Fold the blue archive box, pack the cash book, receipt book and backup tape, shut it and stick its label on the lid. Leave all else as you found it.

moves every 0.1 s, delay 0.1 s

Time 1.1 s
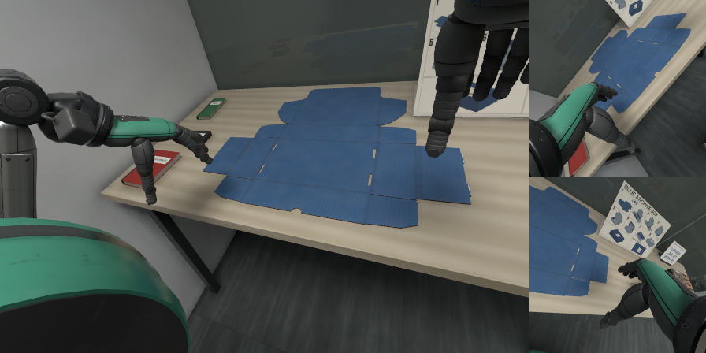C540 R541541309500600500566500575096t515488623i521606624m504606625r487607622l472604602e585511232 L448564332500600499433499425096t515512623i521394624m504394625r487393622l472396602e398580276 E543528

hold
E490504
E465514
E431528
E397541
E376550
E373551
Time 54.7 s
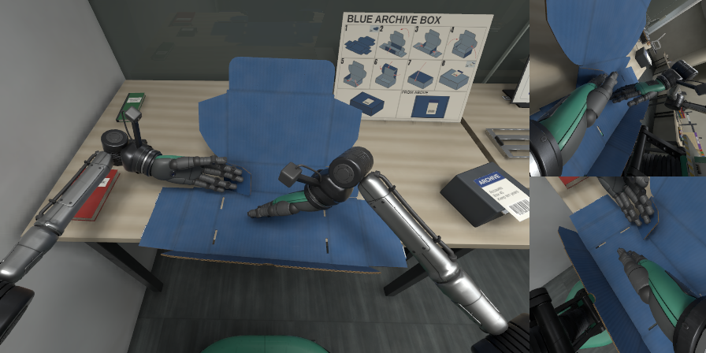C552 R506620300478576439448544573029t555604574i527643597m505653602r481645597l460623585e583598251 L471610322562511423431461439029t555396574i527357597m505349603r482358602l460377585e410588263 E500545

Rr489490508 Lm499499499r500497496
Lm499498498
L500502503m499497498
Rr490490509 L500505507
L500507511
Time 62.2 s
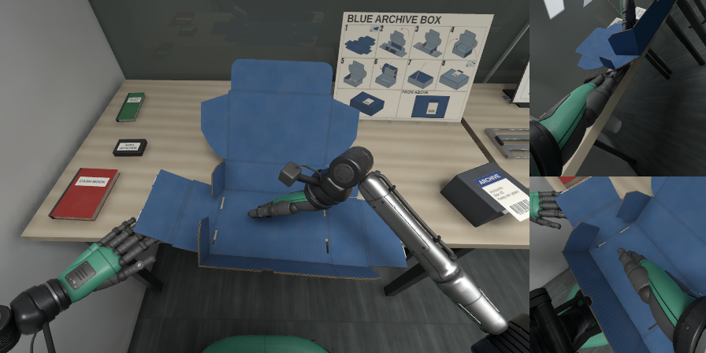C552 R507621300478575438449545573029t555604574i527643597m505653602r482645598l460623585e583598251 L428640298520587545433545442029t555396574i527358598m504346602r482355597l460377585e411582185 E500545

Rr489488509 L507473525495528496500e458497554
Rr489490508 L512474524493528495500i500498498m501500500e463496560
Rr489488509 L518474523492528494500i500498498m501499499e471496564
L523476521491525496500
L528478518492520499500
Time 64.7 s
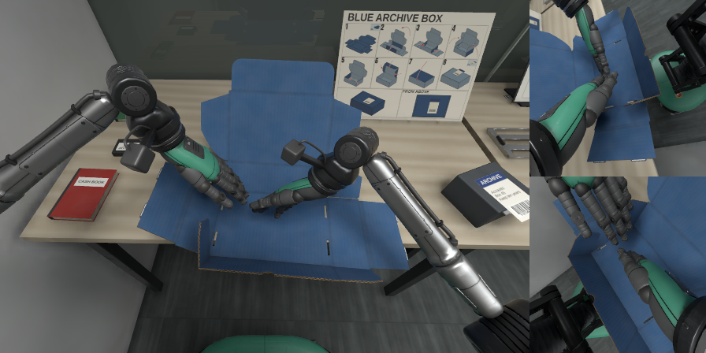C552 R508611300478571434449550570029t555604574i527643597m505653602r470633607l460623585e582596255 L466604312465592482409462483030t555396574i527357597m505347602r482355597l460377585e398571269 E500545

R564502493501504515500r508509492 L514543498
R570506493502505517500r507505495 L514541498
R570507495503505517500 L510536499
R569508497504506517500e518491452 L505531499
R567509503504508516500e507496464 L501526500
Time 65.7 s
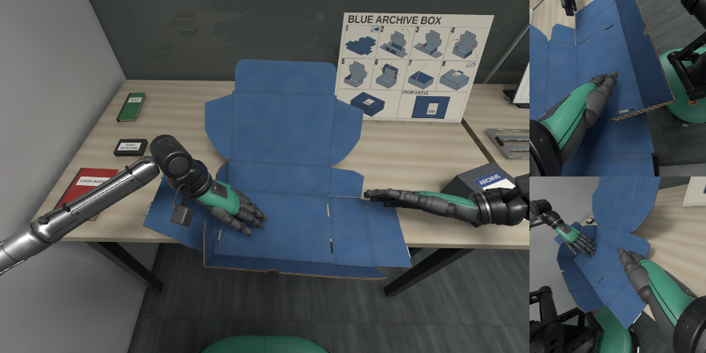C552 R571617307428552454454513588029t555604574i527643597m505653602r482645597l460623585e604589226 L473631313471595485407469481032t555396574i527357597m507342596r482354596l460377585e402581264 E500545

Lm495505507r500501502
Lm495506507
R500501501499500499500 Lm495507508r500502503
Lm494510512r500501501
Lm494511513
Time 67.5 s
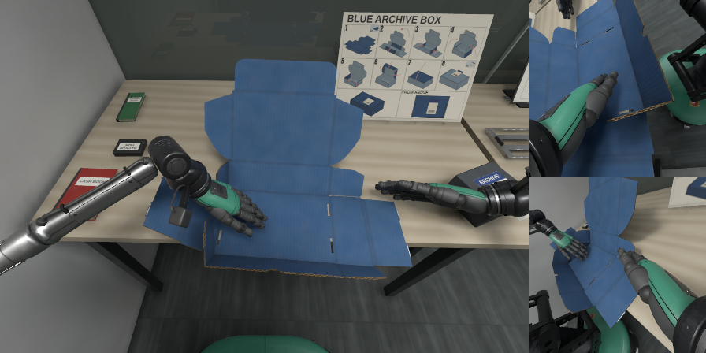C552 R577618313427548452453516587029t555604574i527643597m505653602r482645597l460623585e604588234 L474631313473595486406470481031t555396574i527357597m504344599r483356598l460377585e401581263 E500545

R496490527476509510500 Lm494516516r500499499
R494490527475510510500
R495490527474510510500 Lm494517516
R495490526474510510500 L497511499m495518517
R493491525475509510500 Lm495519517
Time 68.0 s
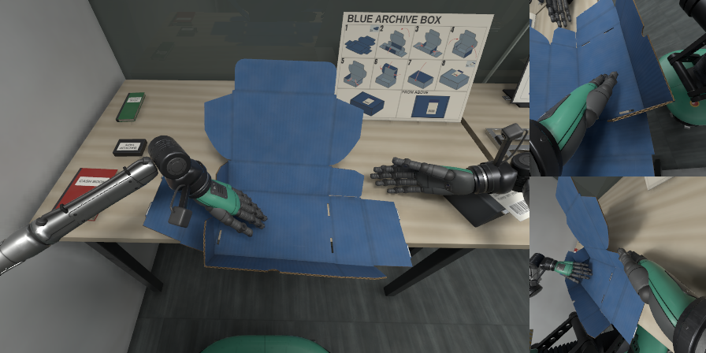C552 R575611326414513451461545580029t555604574i527643597m505653602r482645597l460623585e602586250 L474631313473595486406471482031t555396574i527357597m504345600r483355598l460377585e401581263 E500545

R489492522478508509500
R478493513485506506500
R470494499493503503500 Lm495518516
R473492481
R482488468502499499500 Lm495518517
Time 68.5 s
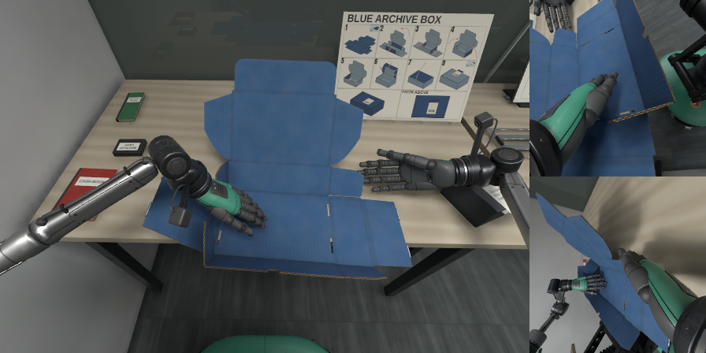C552 R565606332409491459462561570029t555604574i527643597m505653602r482645597l460623585e598588254 L474631313473595486406471482030t555396574i527357597m504346601r483355598l460377585e401581263 E500545

R484484463506495496500 Lm495519517
R478483466511491494500m500500501
R468487475513486492500i500500499 Lm495519517
R460493486513482492500 Lm495519517
R457502502512481493500i500500499
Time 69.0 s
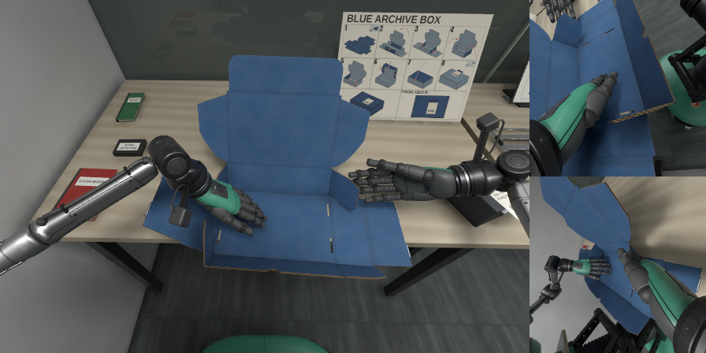C552 R553600315416507447458554573030t555604574i527643597m504655601r482645597l460623585e600591239 L474630313473595486406471482030t555396574i527357597m504346601r483355598l460377585e401581264 E500545

R460510514509482495500m501498502
R468515521505489498500i500500501
R476515520m501498501 Lm495520518
R487510513m501501499
R496504506500500499500m500502498 Lm495520518
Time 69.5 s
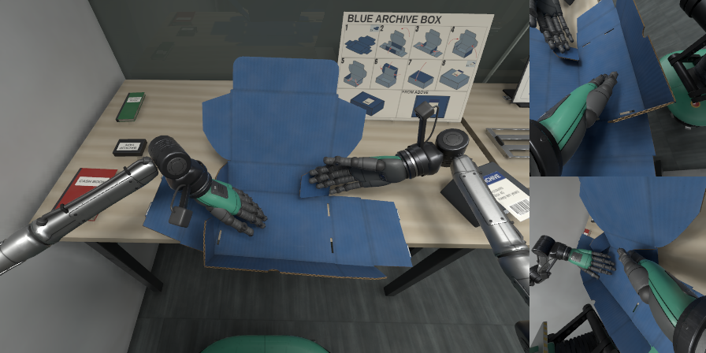C552 R537605321429518432447549569028t555604574i527644597m505651604r482645597l460623585e594592252 L474630313473595486406471482030t555396574i527357597m504346601r483355598l460377585e401581263 E500545

Rm500502498
Rm500502498
Rm500502497
Lm496521518
hold
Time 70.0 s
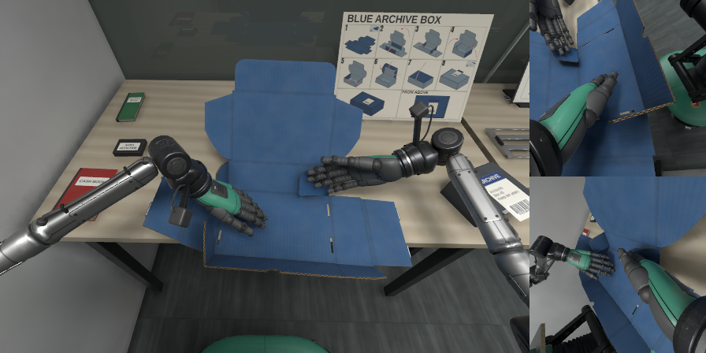C552 R537605321429519432447549569029t555604574i527643597m505653602r482645597l460623585e593592254 L474630313473595486406471482030t555396574i527357597m504346601r483355598l460377585e401581263 E500545

hold
R500501501m499501499
Rm499500499 Lm496521518
hold
R503501501m499500500
R520500497m499503498
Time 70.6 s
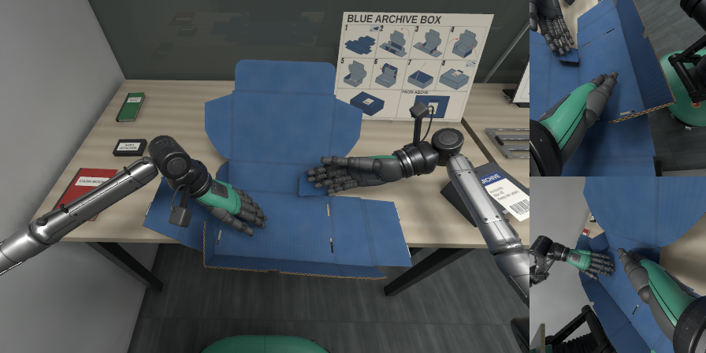C552 R537605321429519432447549569029t555604574i527643597m505653601r482645597l460623585e593592253 L474630313473595486406471482030t555396574i527357597m504347602r483355598l460377585e401581263 E500545

R542500490500501501500
R554501482502503502500m499500500
R556504475504505504500m500500499
R552507467507507506500m501498502
R548510459509508508500
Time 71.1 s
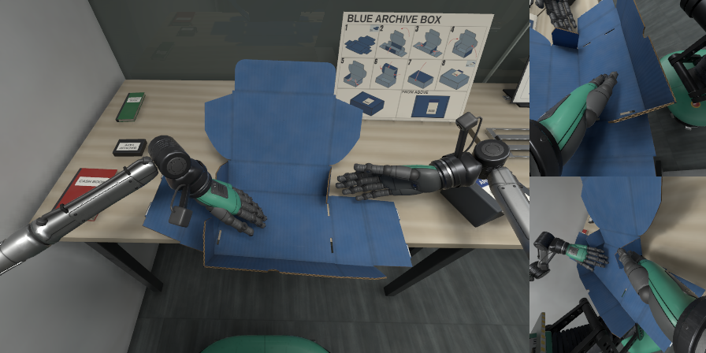C552 R556606314426519436449546573030t555604574i527643597m504654601r482645597l460623585e601589244 L474630313473595486406471482030t555396574i527357597m504347602r483355598l460377585e401581263 E500545

R537511451508506507500
R526509446505503505500
R513506441502499503500
R505505438500495501500
R501507437500493499500e501480451
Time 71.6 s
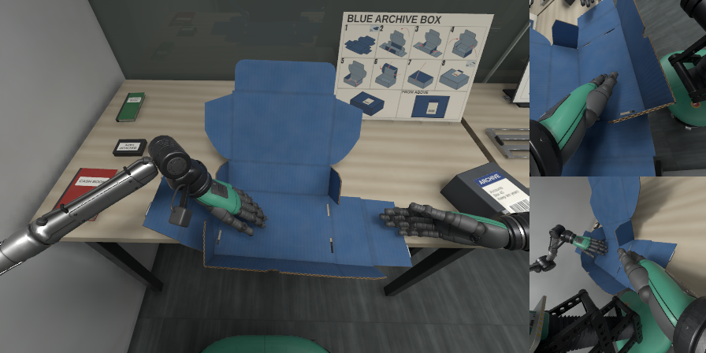C552 R573610289418519445452532582029t555604574i527643597m505653602r482645597l460623585e603588216 L474630313473595486406471481030t555396574i527357597m505347602r483355598l460377585e401581263 E500545

R499510438502492498500e500477454
R495516444505491497500e496481461 Lm495521519
R490519454508490496500e498481469
R481513478506492497500e502487485
R474502503
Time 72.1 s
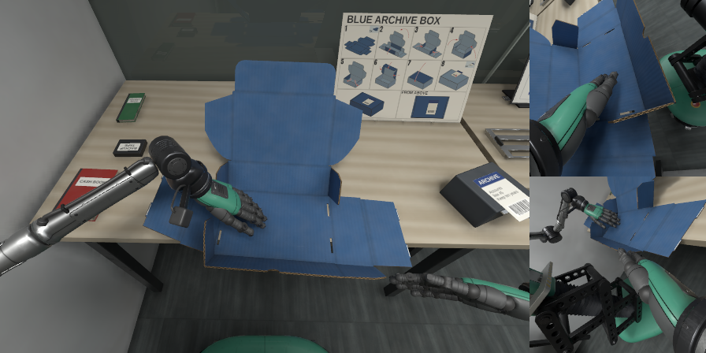C552 R572616260427527437444529577029t555604574i527643597m505653602r482645597l460623585e602578194 L474631313473595486406471481030t555396574i527357597m504346602r483355598l460377585e401581264 E500545

R479491525
R488484537500499500500
R489479540499498500500i500501499 Lm496522518
R483479539499497500500
R472483532500495499500
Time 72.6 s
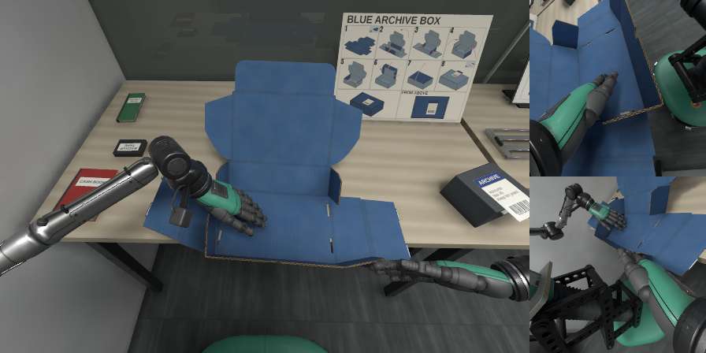C552 R563612269431529433440528575029t555604574i526643598m504653602r482645597l460623585e606580202 L474631313474595486406471482030t555396574i527357597m504347602r483355598l460377585e401581263 E500545

R464489526502492499500 Lm496520517
R460499513506489498500
R461509502510488497500m502501498
R466516492511490497500m502501498 Lm495520516
R474517487510494497500
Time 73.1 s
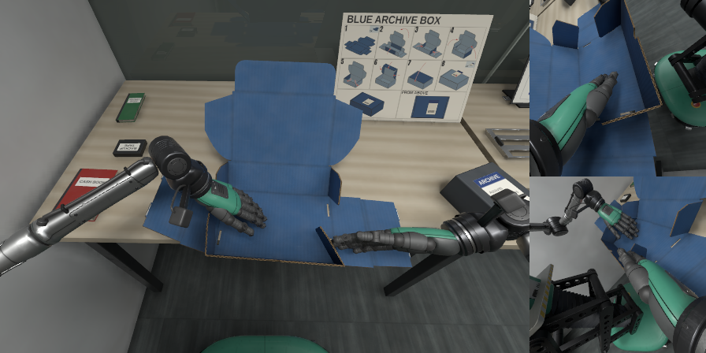C552 R547609278443535426430526566029t555604574i527644597m504653602r482645597l460623585e607584217 L474631313474596486406471482029t555396574i527357597m505347602r483355598l460377585e401581263 E500545

R485512489m501500501 Lm495520517
Rm500500501
R499501501500500500500
hold
hold
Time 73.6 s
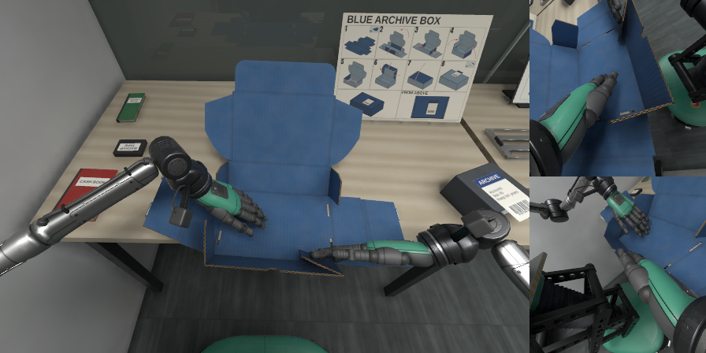C552 R540614274448544427427522565030t555604574i527644597m505654601r482645597l460623585e605586215 L474631313473595486406471482030t555396574i527357597m504346601r483355598l460377585e401581263 E500545

hold
Rm499499501
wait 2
R503500501 Lm496521519
R520500503
R539500505500500500500m499499501
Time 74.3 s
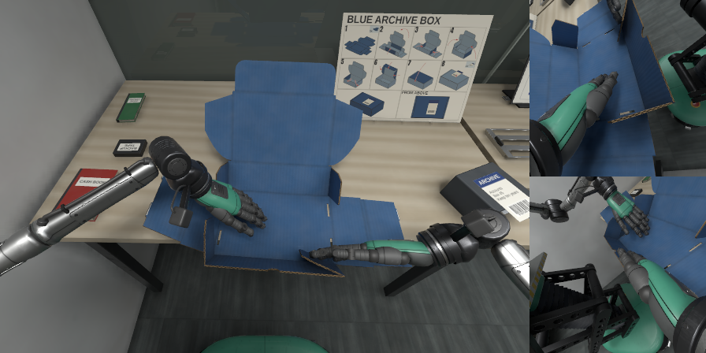C552 R540614274448544427427521565030t555604574i527644597m505654601r482645597l460623585e606585215 L474631313473595486406471482030t555396574i527357597m504346601r483355598l460377585e401581263 E500545

R548498503501503500500
R546496498502508500500
R536496492504514500500
R526499486508518499500
R517511483515517495500m501501500e468499446
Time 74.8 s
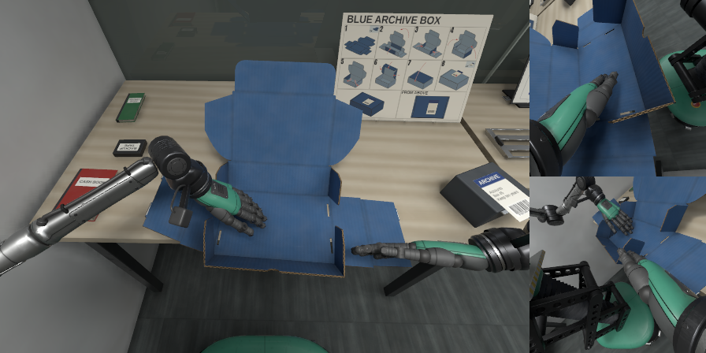C552 R560613274440546434434519573029t555604574i527644597m504653602r482645597l460623585e608580206 L474631313474595486406471482030t555396574i527357597m505347602r483355598l460377585e401581263 E500545

R511523483522514490500e457502447 Lm495520517
R507533484526511486500e450501451
R505537484529510484500m500500499e446496454
R504539484530509483500m500499500e442492458 Lm496521517
R504540484530509483500e442489465
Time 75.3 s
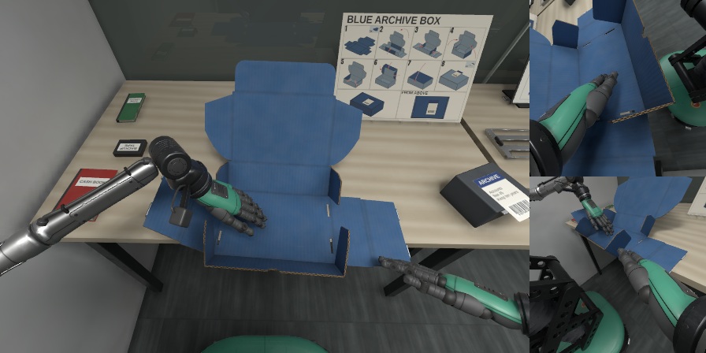C552 R566625267438574474456496590030t555604574i527644597m505654602r482645597l460623585e587579180 L474631313474595486406471481030t555396574i527357597m504347602r483355598l460377585e401581263 E500545

R504541484529509483500
R504540484528509484500e442493483
R502527489519506489500e463496492 Lm496521518
R501512496e486498497
R500502502502500498500e499499499
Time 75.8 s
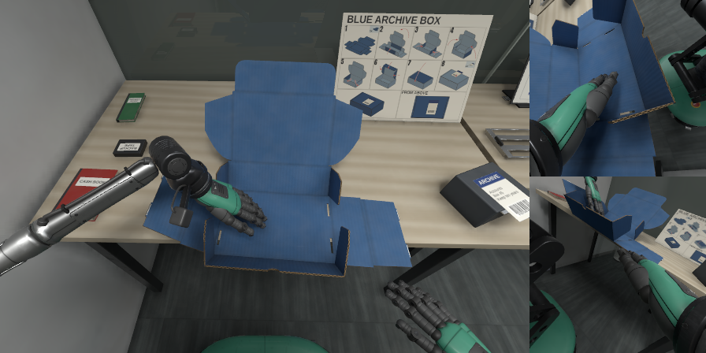C552 R569644261460589521465464587029t555604574i527644597m505653602r482645597l460623585e560575169 L474631313474595486406471481030t555396574i527357597m504347601r483355598l460377585e401581264 E500545

hold
R500500501
Lm495521519
R500507504503503499500e496502501
R498521512510509494500e486506504
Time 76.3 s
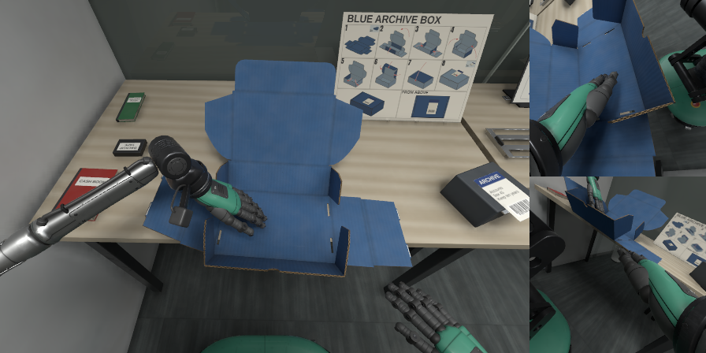C552 R569645261462590523465463586029t555604574i527644597m505653602r482645597l460623585e559575168 L474630313473595486406471481030t555396574i527357597m504346602r483355598l460377585e401581263 E500545

R497530520515513491500e482510507
R498528528514512490500e490513510 Lm495520518
R501519534510508491500e505514511
R504508539506504491500e522512510 Lm496521518
R507496535504501491500e526506506 Lm496522519
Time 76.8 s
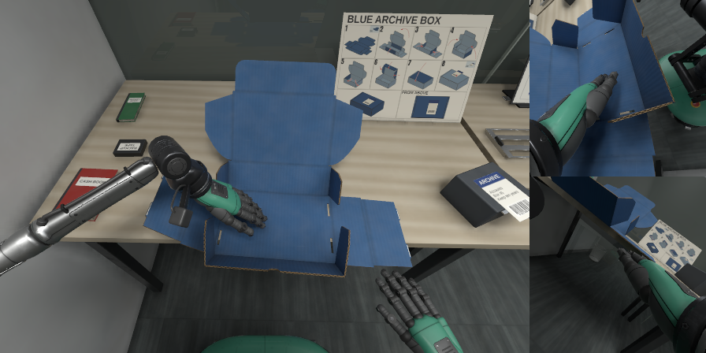C552 R570656274480586546473450582029t555604574i527644597m505653602r482645597l460623585e556580172 L474631313473595486406471482030t555396574i527357597m504346602r483355598l460377585e401581263 E500545

R509482524503500489500e517497499 Lm496522518
R512471515504497488500e514491495
R516467513504490488500m500500501 Lm495520516
R518466516502482490500
R515468521500476494500m499501499
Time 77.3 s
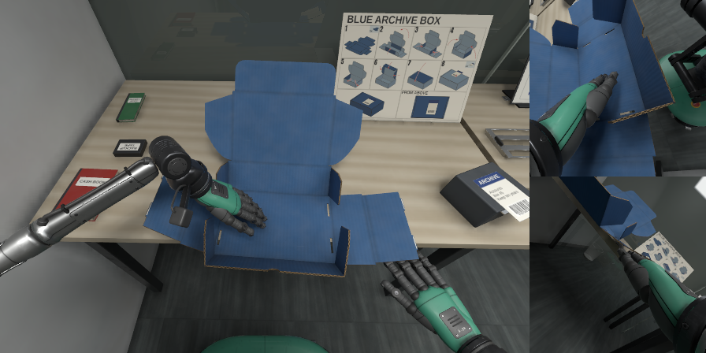C552 R576645284493586551457451576029t555604574i527644597m505653603r482645597l460623585e567579172 L474631313474595486406471481030t555396574i527357597m504346601r483355598l460377585e402581264 E500545

R509470523499473499500 Lm496521518
R503472525498473503500 Lm496521518
R497473525496473505500i500503496
R491474526494473506500e552499549 Lm496521518
R487474526493473507500i500501498e548497556
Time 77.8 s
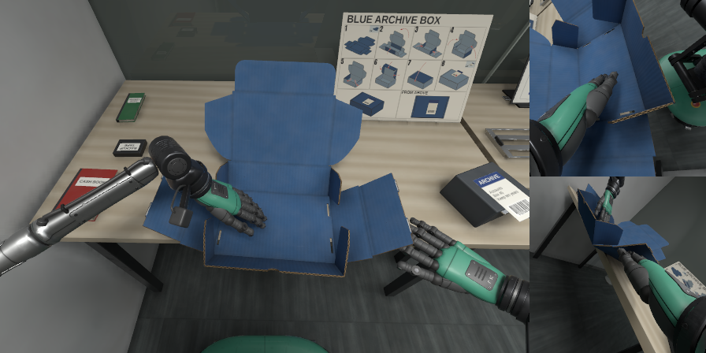C552 R577630295471587539427453550029t555604574i527643598m504653602r482645597l460623585e594578186 L474631313473595486406471482030t555396574i527357597m504347602r483355598l460377585e401581263 E500545

R483475527492473507500i500501498
R486480522493478506500
R492489513495488503500i500500501 Lm496521519
Rm501502498
Ri500499501
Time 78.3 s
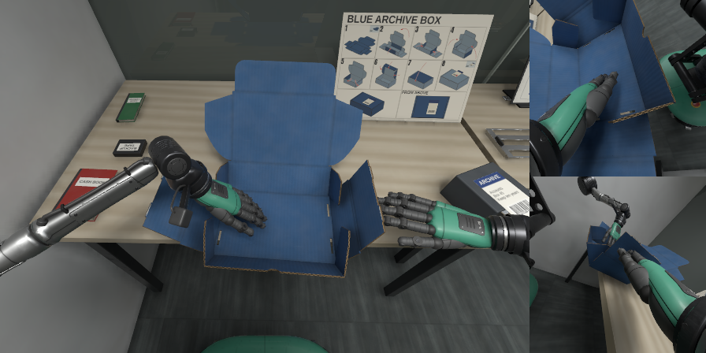C552 R570621303453587516418450528029t555604574i527645596m504652603r482645597l460623585e612577210 L474631313474595486406471482030t555396574i527357597m505347602r483355598l460377585e401581263 E500545

Rm501502498 Lm495521518
Rm500500499 Lm495520518
Rt509494503i499498502m500498502 Lm496520517
Rt523470518i497488511m500492508r501495505l501499501
Rt516440537i496480516m500472519r502488512l503495506 Lm495521518
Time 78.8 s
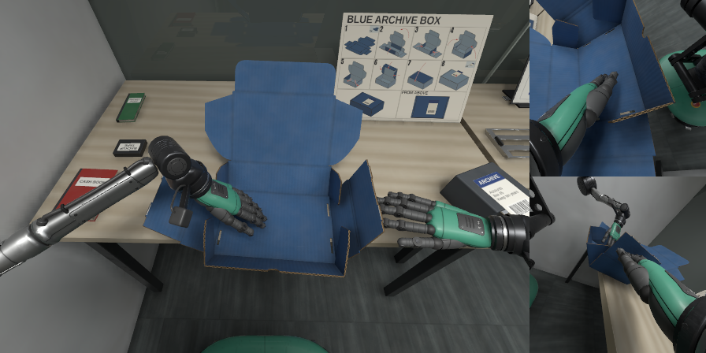C552 R570621303453587517418450528030t560601577i526639603m504652603r482645597l460623585e612577211 L474631313474595486406471481030t555396574i527357597m504346602r483355598l460377585e401581263 E500545

R500501501500500500500t484417545i496474517m500466519r504473520l507488512
Rt445414532i498479511m500471511r504470518l509486514 Lm495521517
Rt445441513m500481505r503480510l508487510
Rt468469499m500487502r501488505l505491506
Rt490488497m500490502l502497503
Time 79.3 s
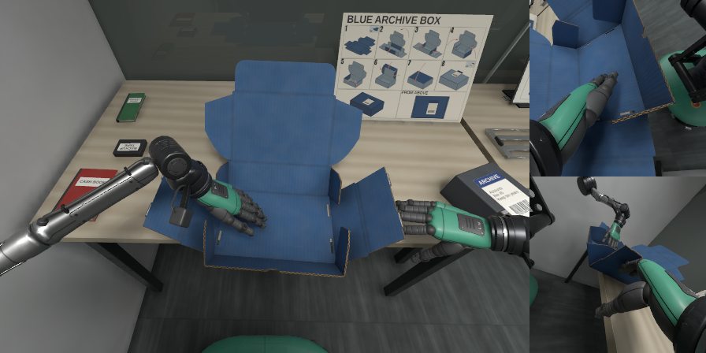C552 R570621303453586517418450528096t524495625i521607624m504610625r487612620l471606600e612577211 L474631313474595486406471482029t555396574i527357597m504347602r483355598l460377585e401581263 E500545

Rt494496498m500494500r500496501 Lm496521518
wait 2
Rm500501500
Rm500502500
Rm500503500
Rm500503500
Rm500503499
